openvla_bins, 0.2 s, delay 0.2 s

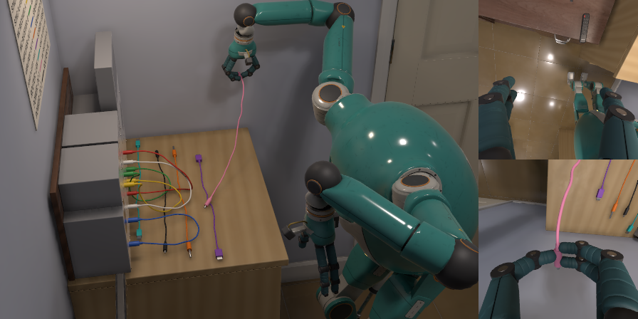R 2 -264 2192, -7 72 69, -95 16 -27, 3, tips 0 -11 129, 12 9 131, -12 9 131. L 167 229 1470, 1 81 58, -32 -55 77, 126, tips 0 75 145, 12 -74 147, -12 -74 147. Base. Camera 1305, -1 -81 -58

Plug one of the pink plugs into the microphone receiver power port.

128 124 125 128 128 128 0 128 128 128 128 128 128 128 128 128 128 128 128 128 128 128 255 128 128 128 128 128 128 128 128 128 128 128 128
